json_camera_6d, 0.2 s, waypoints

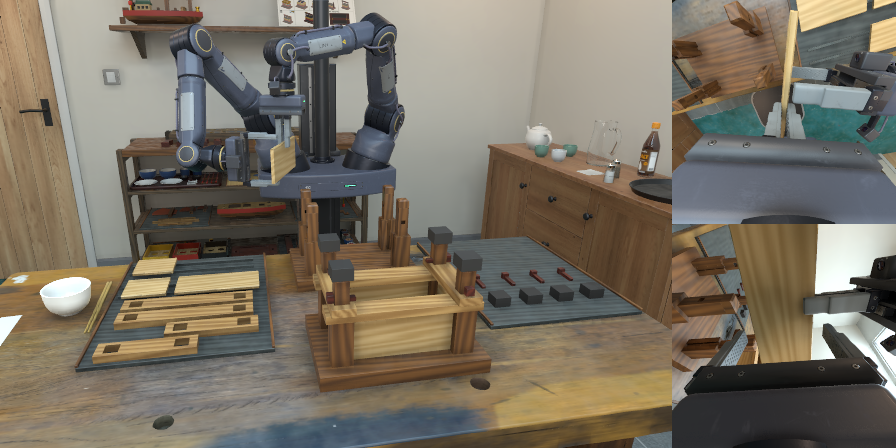R -161 -165 1245, 99 6 -16, 0 -94 -33, 110. L -136 -214 1263, 0 94 33, -98 -5 17, 7. Base. Camera 562, 0 -94 -34
{"right": {"position": [-0.161, -0.165, 1.245], "rotation": [0.170, -0.325, 0.930, 0.002, -0.944, -0.330], "gripper": 0.110}, "left": {"position": [-0.136, -0.214, 1.263], "rotation": [-0.174, 0.325, -0.930, -0.985, -0.055, 0.165], "gripper": 0.007}, "base": [0.000, 0.000, 0.000]}

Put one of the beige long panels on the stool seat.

{"right": {"position": [-0.189, -0.164, 1.243], "rotation": [0.091, -0.255, 0.963, 0.070, -0.963, -0.262], "gripper": 0.103}, "left": {"position": [-0.125, -0.212, 1.256], "rotation": [-0.248, 0.321, -0.914, -0.969, -0.078, 0.236], "gripper": 0.000}, "base": [0.000, 0.000, 0.000]}
